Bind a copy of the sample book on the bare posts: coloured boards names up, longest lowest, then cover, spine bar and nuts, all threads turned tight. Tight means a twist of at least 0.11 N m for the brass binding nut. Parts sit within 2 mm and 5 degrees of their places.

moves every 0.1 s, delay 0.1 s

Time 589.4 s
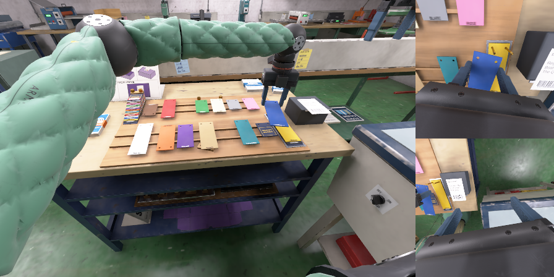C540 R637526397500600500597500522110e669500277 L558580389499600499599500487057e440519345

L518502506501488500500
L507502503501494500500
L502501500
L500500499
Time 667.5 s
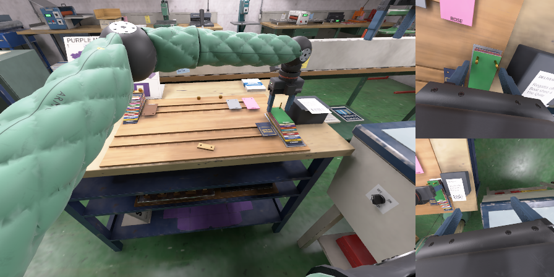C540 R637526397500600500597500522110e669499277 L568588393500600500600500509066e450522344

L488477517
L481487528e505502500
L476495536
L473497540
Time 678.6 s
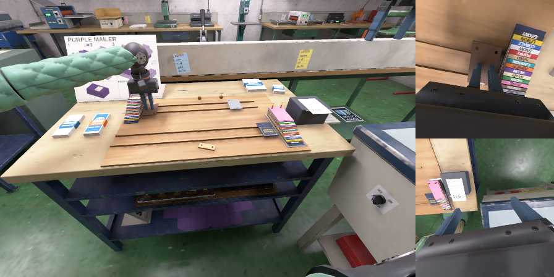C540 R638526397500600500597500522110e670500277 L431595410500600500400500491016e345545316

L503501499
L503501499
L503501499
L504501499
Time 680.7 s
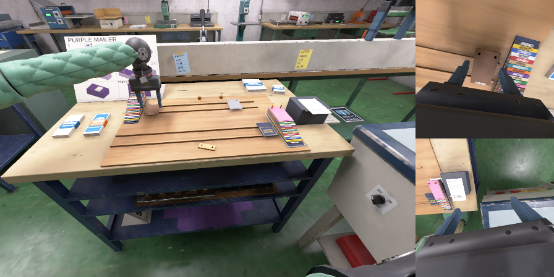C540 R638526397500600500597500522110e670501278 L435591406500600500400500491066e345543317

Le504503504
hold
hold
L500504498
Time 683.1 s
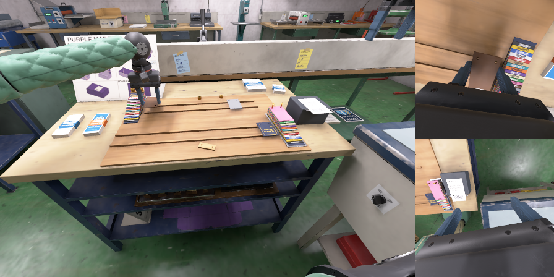C540 R638525397500600500597500522110e670500277 L435587406500600500401500489057e346539317

L541489496500473500500e528490521
L548496495500468500500e532491523
L552498494500465500500e535493524
L553499494500465500500e537495524
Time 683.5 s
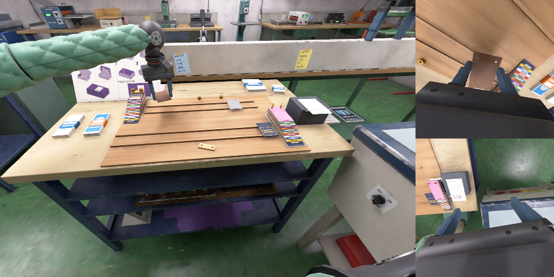C540 R638526397500600500597500522110e670500278 L452579404500600500413500451057e355534323

L552499494500465499500
L553499494501464499500
L552498494501464500500e541494521
L552498494500465500500e543493520
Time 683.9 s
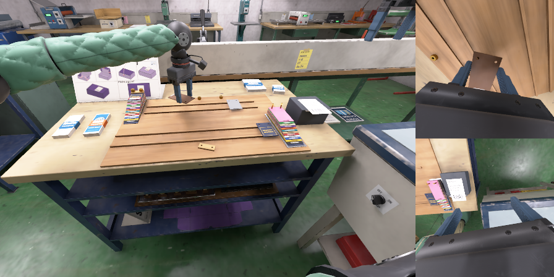C540 R638526397500600500597500522110e670500277 L472579402500600500444500417057e370532332

L552498494500465500500e544495519
L552500494500464499500e545496518
L551499494500465499500
L551498494500465500500
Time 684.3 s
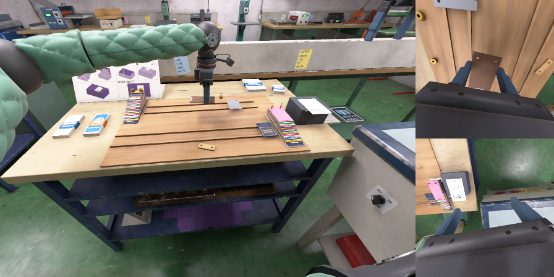C540 R637526397500600500597500522110e670500277 L498579399500600500501500400057e387527339

L551498495501465500500e551495514
L553498494501464500500e551493511
L551498494501465499500e551496510
L551499494500465499500e551498508
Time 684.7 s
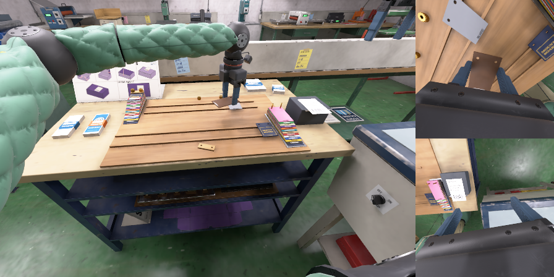C540 R637526397500600500597500522110e669500277 L521579397499600500552500414057e406523343

L551499494500465500500e554498506
L552498494501465500500e555498504
L552498494501465500500e556499502
L551498494501465499500e557500501
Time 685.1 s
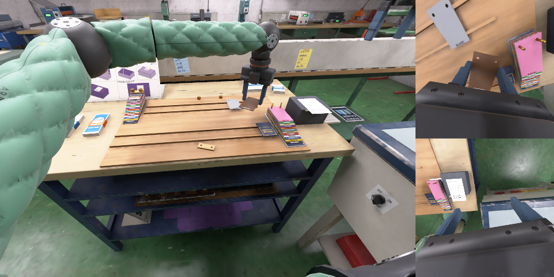C540 R637526397500600500597500522110e669500277 L543579395499600500588500452057e427520345

L546499495500469499500e552502499
L539499495500473499500
L526500496501481500500
L515502497501489500500
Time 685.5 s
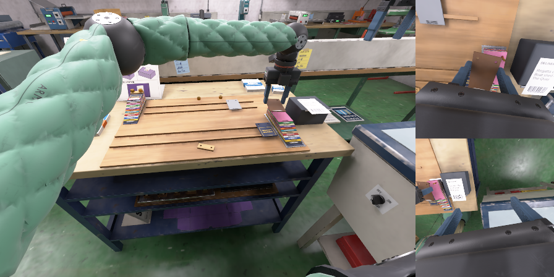C540 R637526397500600500597500522110e669500277 L563580393500600499600500497057e446519344

L507502499500494499500
L502502499
hold
L500499498
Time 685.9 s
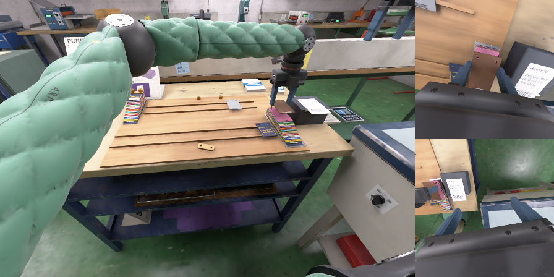C540 R636526397500600500597500522110e669500277 L568581393500600500600500509057e450519344

hold
hold
L498501499
L498504499
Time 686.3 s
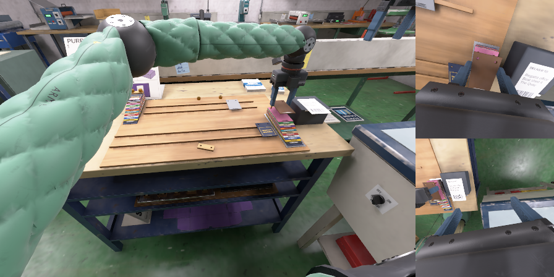C540 R637526397500600500597500522110e669500277 L568582392500600500600500508057e450519344

L498507499
L499509499
L500511499
L500511498e510509501
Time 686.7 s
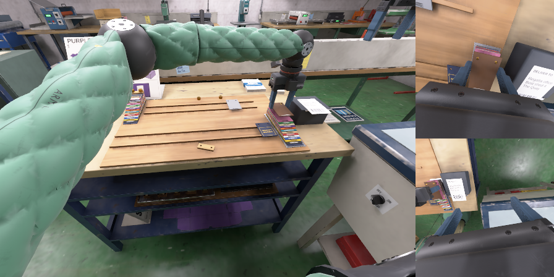C540 R637526397500600500597500522110e669500277 L568585392500600499600500508057e450522344

L499506498
L499501499501499500500
hold
L499498499500500500500
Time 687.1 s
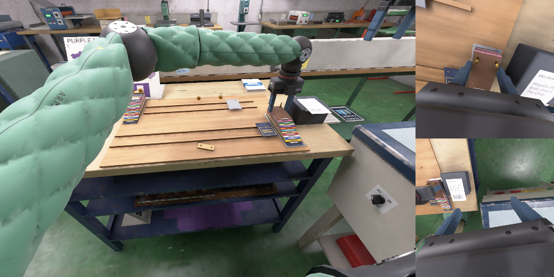C540 R637526397500600500597500522110e669500277 L568589392500600500600500509057e450522344

hold
L499498499500500500510
L499498498500500500509
hold
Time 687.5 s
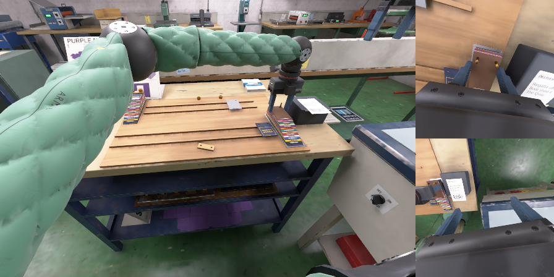C540 R637526397500600500597500522110e669500277 L568588393500600500600500509057e450522344

hold
L499497499
L499491500
L497484501
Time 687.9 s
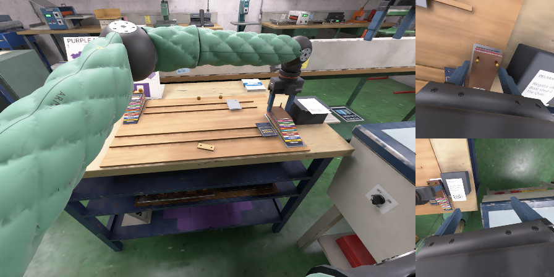C540 R637526397500600500597500522110e669500277 L568588392500600500600500509066e450522344

L489479506
L478479514
L467487522e488502502
L459495528e483506503
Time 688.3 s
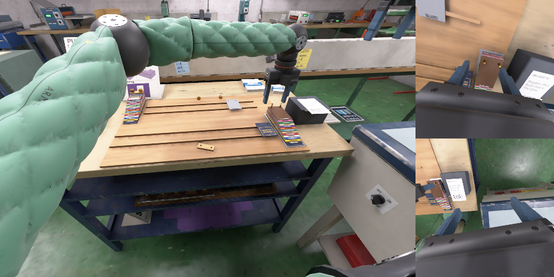C540 R636526397500600500597500522110e669500277 L561580397500600500600500509066e447519344

L456499531e482508503
L454499532
L456499530
L457502529
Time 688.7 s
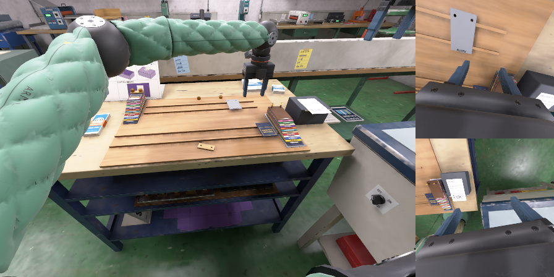C540 R637526397500600500597500522110e669500277 L543580411500600500600500509066e435520345

L461511527e490514503
L468519522
L481519512
L491516505
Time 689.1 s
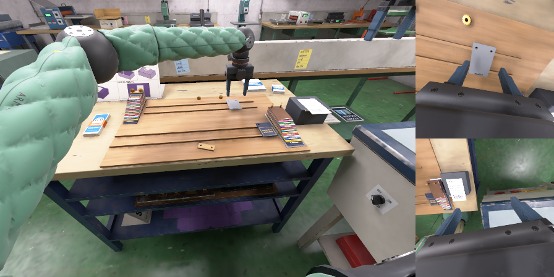C540 R637526397500600500597500522110e669500277 L529585422500600499600500509066e427524346

L497510500
L499504499
L499500499
hold
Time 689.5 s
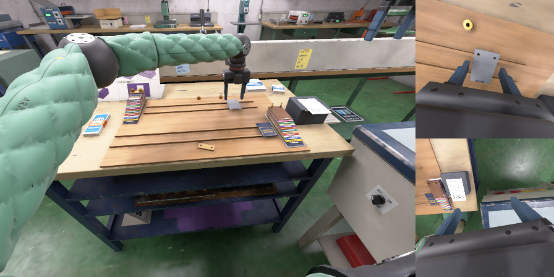C540 R637526397500600500597500522110e669500277 L527591424500600500600500509066e425527347

hold
hold
L499504499
L499510499
L499511498
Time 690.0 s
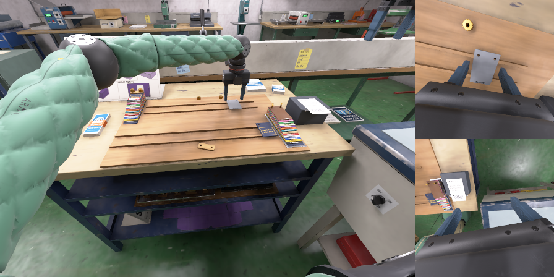C540 R637526397500600500597500522110e669500277 L527592424500600500600500509066e425528347

L499509498
L499505499
L500501499
hold
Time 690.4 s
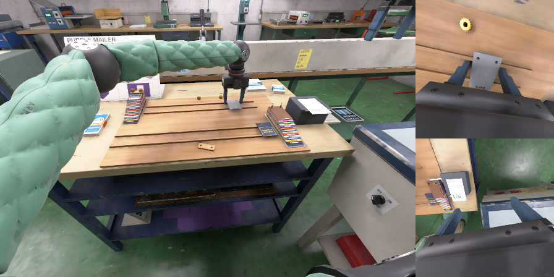C540 R637526397500600500597500522110e669500277 L527596424500600500600500509066e425531347

L499498499501500500488
L499498499
hold
hold
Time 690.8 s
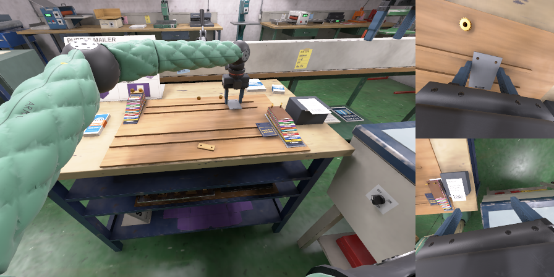C540 R637526397500600500597500522110e669500277 L527596424500600500600500509057e425530347

hold
L499499498500500500496
hold
L499498499
hold
L500497499e511502501
L500491498
L501483497
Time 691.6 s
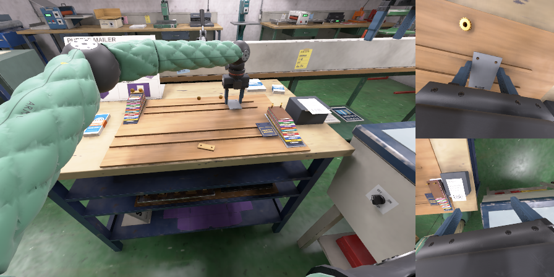C540 R637526397500600500597500522110e669500277 L527596424500600500600500509057e425530347

L508472492
L516465486
L527467478e525487498
L535477473e530491499
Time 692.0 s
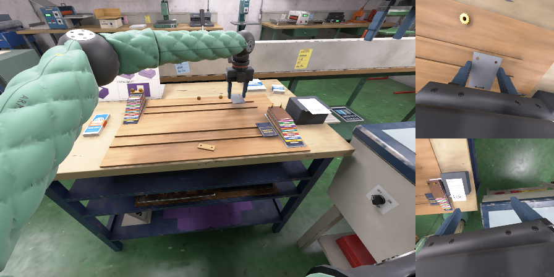C540 R637526397500600500597500522110e669500277 L530588422500600500600500509057e427525346

L541486469e533495499
L541493468e532498499
L541496468e533501499
L541497467e535502499
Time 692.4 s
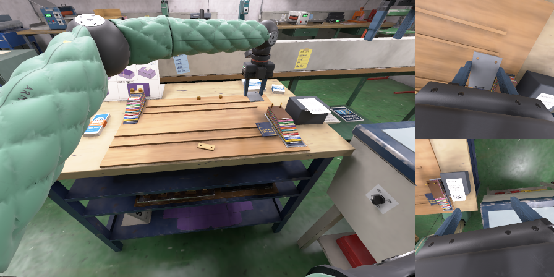C540 R637526397500600500597500522110e669500277 L547580408500600500600500509057e436519345

L539499469
L535500473
L524501481
L514502487
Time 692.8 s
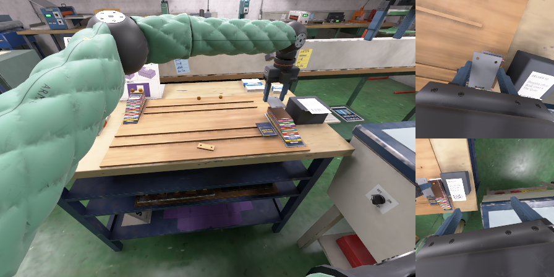C540 R637526397500600500597500522110e669500277 L564579396500600500600500509057e447518344

L506502493
L502502496
hold
hold
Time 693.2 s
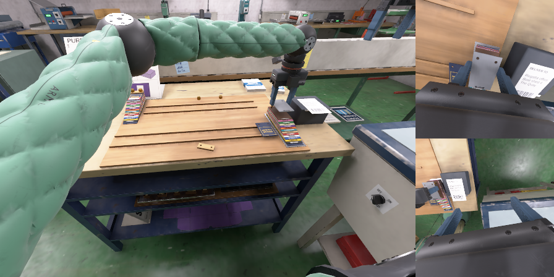C540 R636526397500600500597500522110e669499277 L568581392500600500600500509057e450519344

hold
L499501499
L499503499
L499506499
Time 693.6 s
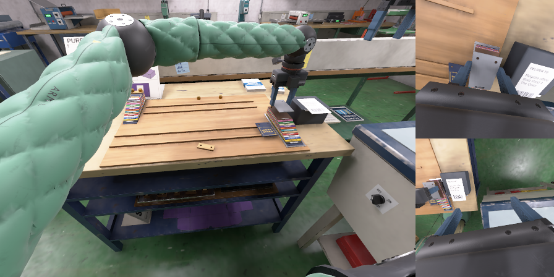C540 R637526397500600500597500522110e669500277 L568582392500600500600500509057e450519344

L499508499
L499509499e509508501
L499510499
hold
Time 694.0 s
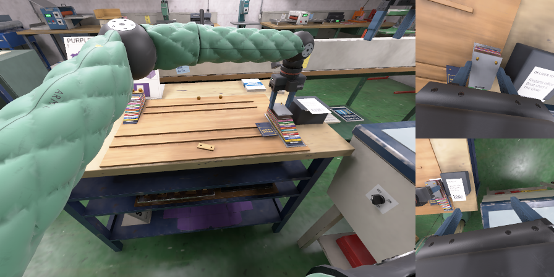C540 R637526397500600500597500522110e669500277 L568586392500600500600500509057e450521344

L499501498
hold
L499498499
hold
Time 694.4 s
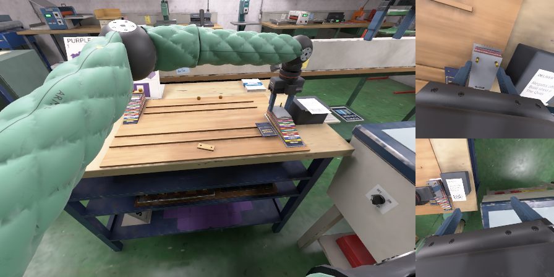C540 R637526397500600500597500522110e669500277 L568588392500600500600500509057e450522344

hold
L499498499500500500510
L499498499500500500509
hold
hold
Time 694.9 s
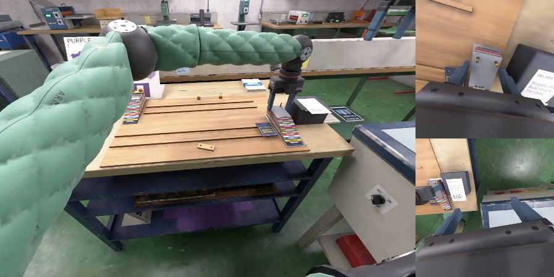C540 R637526397500600500597500522110e669500277 L568588392500600500600500509067e450522344

L499494498
L499487497
L494482491
L486480480
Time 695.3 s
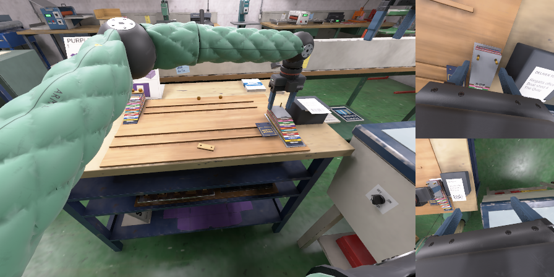C540 R637526397500600500597500522110e669500277 L568584392500600500600500509066e450521344

L477484469e477489499
L471492460e469490499
L472504459499500500460e471497500
L479518468499500500460
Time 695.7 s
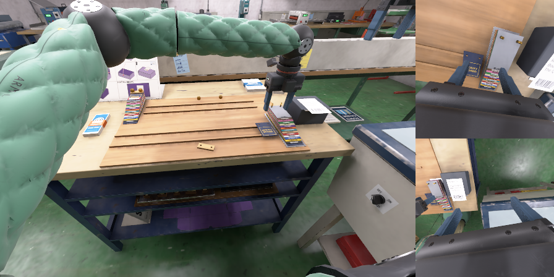C540 R636526397500600500597500522110e669499277 L559580380500600501600500509066e437514343

L486525479499500500460
L493522490499500500460
L497515496500500500473
L499507497
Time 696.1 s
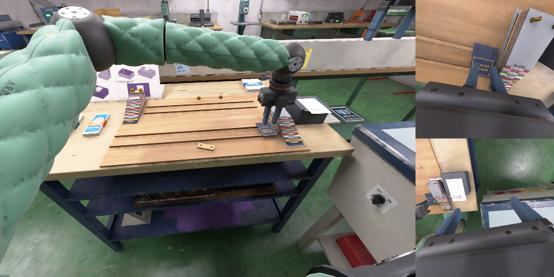C540 R637526397500600500597500522110e669500278 L553589371500600500600500509025e430516344

L499503498
L499500499
hold
hold
hold
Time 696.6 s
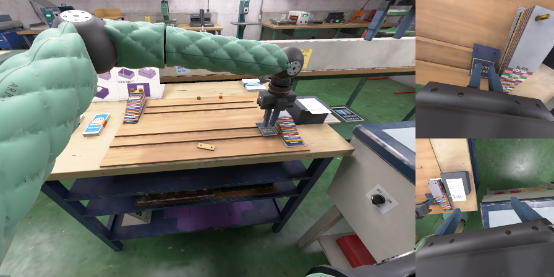C540 R637526397500600500597500522110e669500277 L553591371500600500600500509016e430518345

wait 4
L499503500
L499507502
L499507502
L499505501
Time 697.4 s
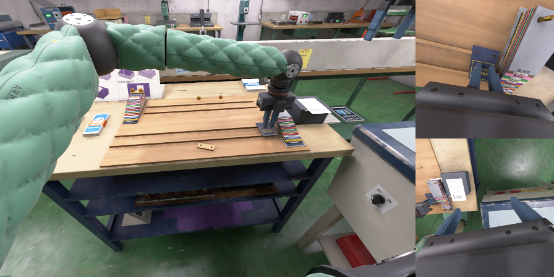C540 R637526397500600500597500522110e669500278 L553593372500600500600500509016e430519345

L499504500
L499503499
L498501499
L497501498
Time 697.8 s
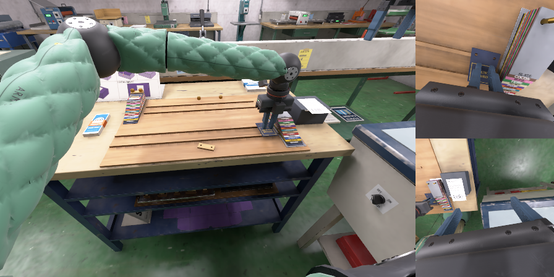C540 R637526397500600500597500522110e669500278 L553595372500600500600500509016e430520345

L495501498e504502501
L495501498
L495501499
L495501499
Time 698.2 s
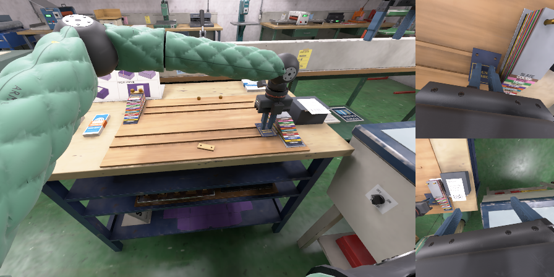C540 R637526397500600500597500522110e669500278 L552595372500600500600500509016e429520345

L495501499
L495501498
L495501498
L496501499
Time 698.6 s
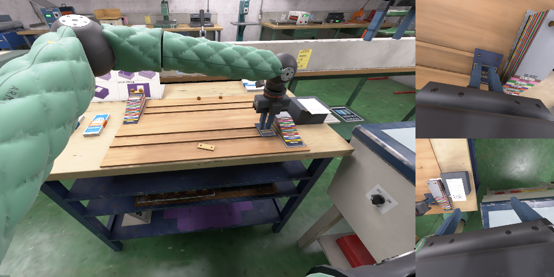C540 R637526397500600500597500522110e669500278 L550595372500600500600500509016e427520345

L497501499
hold
hold
L499495499
L499489500
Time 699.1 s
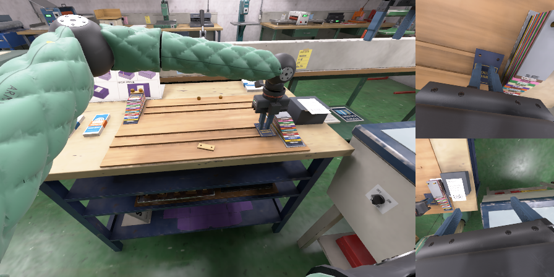C540 R637526397500600500597500522110e669500278 L549595372500600500600500509016e427520345

L500487503
L500489505500500500540
L501493504500500500540
L500495503500500500540
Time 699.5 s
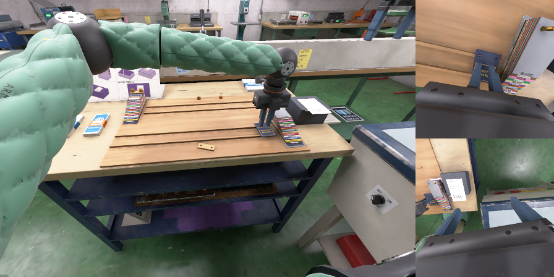C540 R637526397500600500597500522110e669500277 L549592373500600500600500509024e427518345

L500497500500500500520
hold
hold
hold
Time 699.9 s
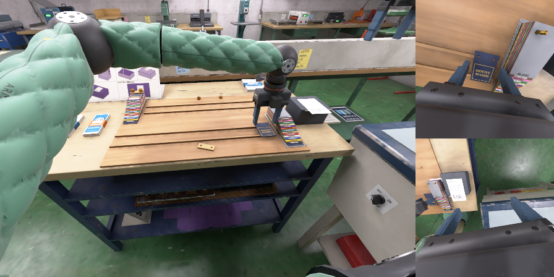C540 R637526397500600500597500522110e669500277 L550591374500600500600500509066e427518345

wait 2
L499505498
L500510496500501500500
L500512496
L499510497e507507502
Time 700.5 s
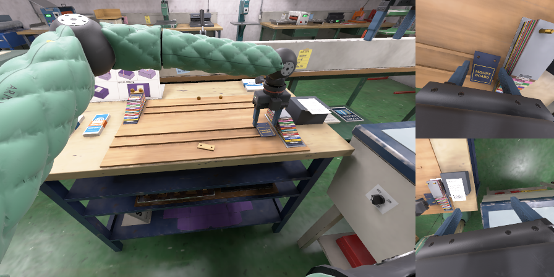C540 R637526397500600500597500522110e669500278 L550593374500600500600500509066e427520345

L499505498
L499500498
hold
L500498499500500500488
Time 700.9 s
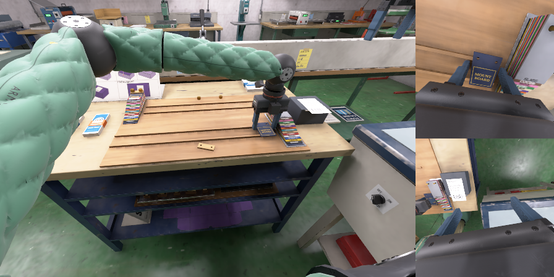C540 R637526397500600500597500522110e669500277 L550596373500600500600500508066e428520345

hold
hold
hold
hold
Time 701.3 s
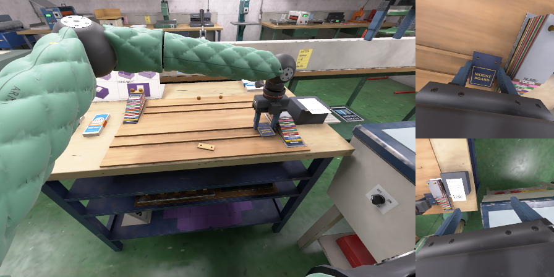C540 R637526397500600500597500522110e669500277 L550596373500600500600500508057e428520345

hold
L499491499
L499481499
L501468501
L505460505
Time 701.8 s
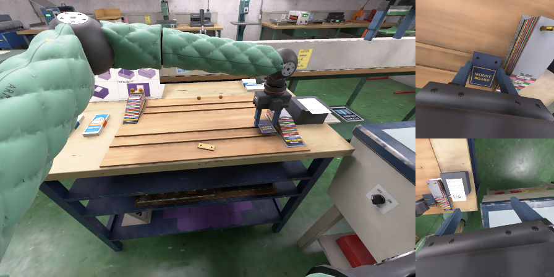C540 R637526397500600500597500522110e669500277 L550591373500600500600500508057e428518345

L516467516e526493499
L526479527e540499500
L531491533
L531498534
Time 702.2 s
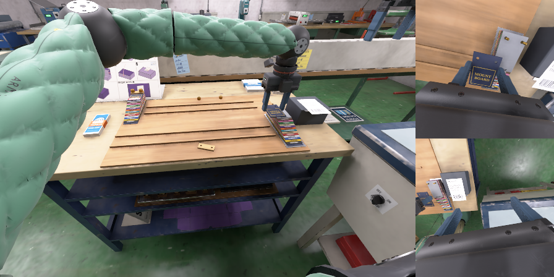C540 R637526397500600500597500522110e669500278 L559579382500600499600500508057e436514344

L523502525
L514502515
L506502507
L502502502
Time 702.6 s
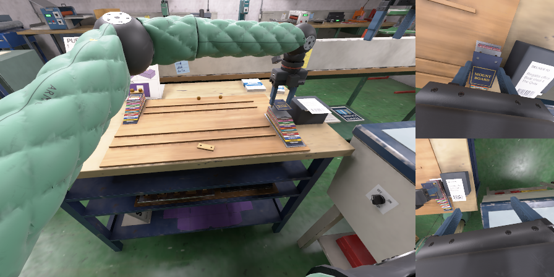C540 R636526397500600500597500522110e668499277 L567580392500600499600500508057e449518343

hold
L500500499
hold
hold
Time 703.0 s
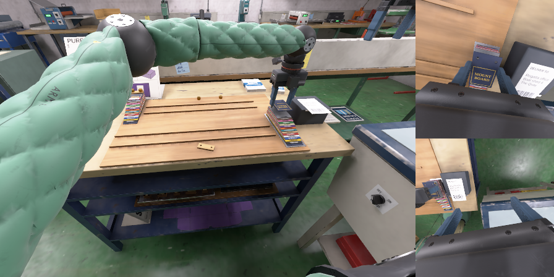C540 R637526397500600500597500522110e669500277 L568581392500600500600500508057e450519344

L499500499
L499503499
L499505498
L499506498
